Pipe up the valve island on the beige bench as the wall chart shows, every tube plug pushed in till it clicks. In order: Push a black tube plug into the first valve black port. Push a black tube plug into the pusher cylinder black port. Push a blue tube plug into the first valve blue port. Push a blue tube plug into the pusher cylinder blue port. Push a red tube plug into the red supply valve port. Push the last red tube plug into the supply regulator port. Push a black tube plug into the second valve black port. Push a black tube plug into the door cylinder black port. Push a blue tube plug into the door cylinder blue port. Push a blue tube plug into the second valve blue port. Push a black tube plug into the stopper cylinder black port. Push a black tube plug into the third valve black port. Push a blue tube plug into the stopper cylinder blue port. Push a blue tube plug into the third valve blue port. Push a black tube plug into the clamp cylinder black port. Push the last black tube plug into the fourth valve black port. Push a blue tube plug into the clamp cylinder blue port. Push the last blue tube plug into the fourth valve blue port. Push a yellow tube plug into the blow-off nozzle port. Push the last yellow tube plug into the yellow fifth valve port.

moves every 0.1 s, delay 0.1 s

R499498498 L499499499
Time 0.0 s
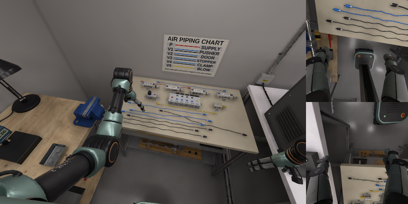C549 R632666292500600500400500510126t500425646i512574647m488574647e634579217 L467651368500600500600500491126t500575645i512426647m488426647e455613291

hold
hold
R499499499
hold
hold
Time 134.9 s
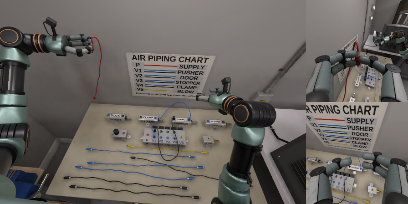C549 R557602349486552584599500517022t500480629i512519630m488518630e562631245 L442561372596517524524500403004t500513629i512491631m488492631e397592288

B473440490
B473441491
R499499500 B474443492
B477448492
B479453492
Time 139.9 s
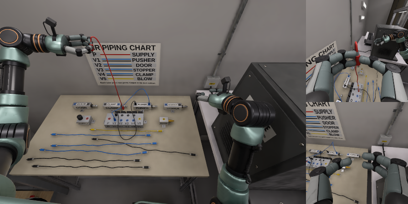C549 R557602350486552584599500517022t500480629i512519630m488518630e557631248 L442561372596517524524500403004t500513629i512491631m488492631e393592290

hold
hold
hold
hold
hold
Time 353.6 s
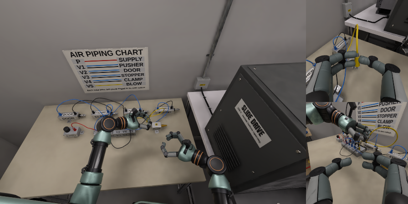C549 R513650317421521557558500581022t500480629i512519630m488519630e550630205 L499652354581537545549500413003t500511628i512492630m488490630e444633248

R501500484 L525526524507504487500
R501502485 L517537517505502491500
R501502487 L509538509503501495500
R501502489 L503530503
R500500493 L500518500
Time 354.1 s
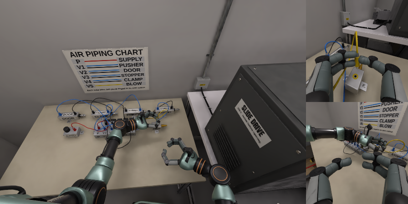C549 R514651310421521557558500581022t500480629i512519630m488519630e551628198 L507669362587521544545500411003t500511628i512492630m488490630e447630262

R500499497 L500507498500499500500
L500500499
hold
hold
L500504501
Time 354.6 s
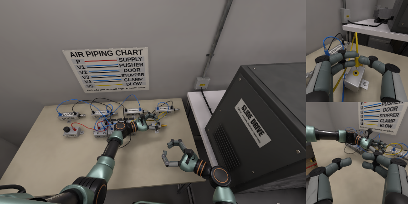C549 R514651310421521557558500581022t500480629i512519630m488519630e551628198 L507671362587521545546500411003t500511628i512492630m488490630e447630262

L501511502
L501513502
L500510501
L500506500
L500505499
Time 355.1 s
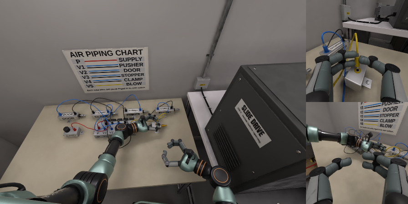C549 R514651310421521557558500581022t500480629i512519630m488519630e551628198 L508677363587521545546500411003t500511628i512492630m488490630e448629267

L498503497
L495503495t500484490i500514492m500515492
L493504494
L492505493
L493505494
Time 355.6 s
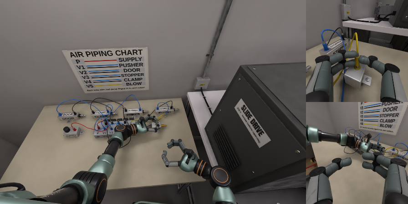C549 R514651310420521557558500581022t500480629i512519630m488519630e551628198 L506678362587520545546500411003t500512630i512492630m488490631e446629266

L495505495t500483487i500515491m500516490
hold
hold
L496506495
L495508494
L495510494
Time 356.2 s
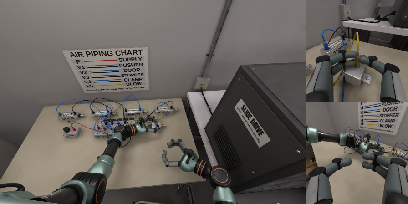C549 R514651310420521557558500581022t500480629i512519630m488519630e551628198 L506678362587520545546500411003t500512630i512492630m488490632e446629266

L495510494
L497511495
L498511496
hold
hold
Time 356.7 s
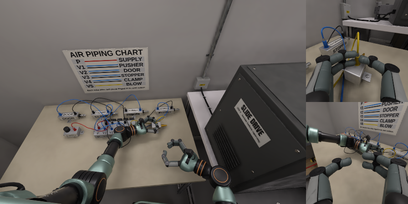C549 R514651310421521557558500581022t500480629i512519630m488519630e551628199 L506679362587520545546500411003t500512630i512492630m488490632e446629268

hold
L499503498500500501500t500484488i500513492m500515490
L498499498500500500500t500493494i500504496m500506494
L490492494t500504499i500493500m500495498
L481484489t500508500i500490500m500491498
L482474481501499499500t500509501i500489501m500490500
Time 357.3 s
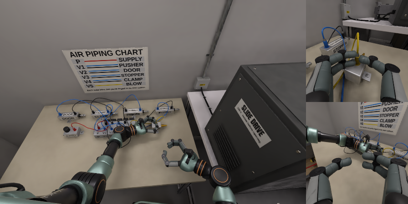C549 R514651309420521557558500581022t500480629i512519630m488519630e551628197 L503677360587520545546500411006t500513629i512490630m488490630e443631261

L488468475501498499500t500506501i500493501m500494501
L495465468501496498500t500502500i500497500
L503467458501494497500
L507468449502496497500
L506468446502504497500
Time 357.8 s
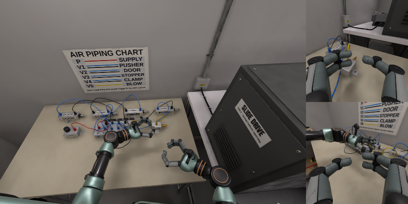C549 R514651310420521557558500581022t500480629i512519630m488519630e552628198 L500661343584517551552500415021t500520630i512481630m488482631e443634232

L503472451501514498500
L498477461500524500500
L494483474499530501500
L491487482499533502500
L491489486500534502500
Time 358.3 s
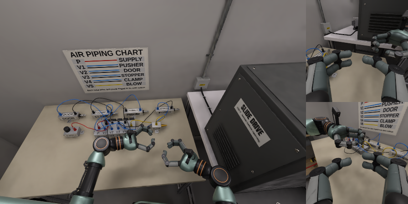C549 R514651310421521557558500581022t500480629i512519630m488519630e552628199 L500648321597517518518500402021t500520630i512481630m488482631e434634235

L491489489500533502500
L490491490500529503500
L488496491501521503500
L488501493501507503500
L492505497500488501500
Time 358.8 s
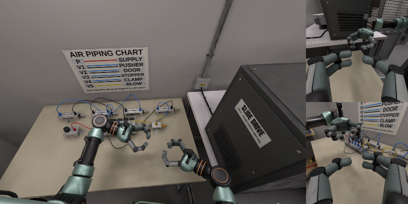C549 R514651310421521557558500581022t500480629i512519630m488519630e551628198 L494645314593522472471500404021t500520630i512481630m488482631e431632251

L497509501500474500500
L500510502500470499500
L501510503500470498500
L502509505501471498500
L502507505501476499500
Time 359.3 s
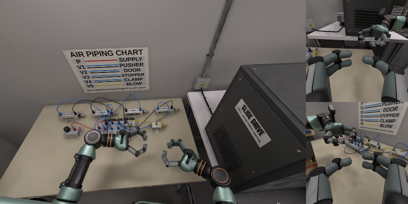C549 R514651310420521557558500581022t500480629i512519630m488519630e552628199 L493650317596522517517500401021t500520630i512481630m488482631e427632227

L502506503500481500500
L501504501500487500500
hold
hold
hold
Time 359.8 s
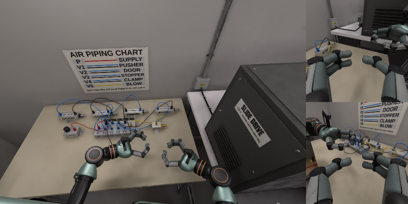C549 R514651310420521557558500581022t500480629i512519630m488519630e551628199 L493652319589521540541500409021t500520630i512481630m488482631e431630217

hold
hold
L501500500
L502500500
hold
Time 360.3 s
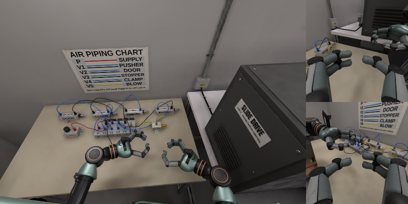C549 R514651310421521557558500581022t500480629i512519630m488519630e551628198 L493652319589521540541500409021t500520630i512481630m488482631e432630217

L500499499
hold
hold
hold
hold
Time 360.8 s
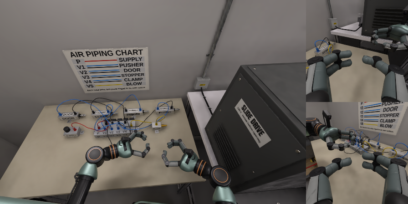C549 R514651310421521557558500581022t500480629i512519630m488519630e552628198 L493652319589521540541500409021t500520630i512481630m488482631e432630217

hold
hold
hold
hold
hold
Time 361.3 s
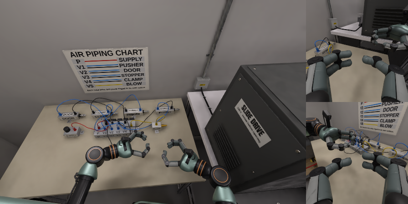C549 R514651310421521557558500581022t500480629i512519630m488519630e551628198 L493652319589521540541500409021t500520630i512481630m488482631e432630217

done
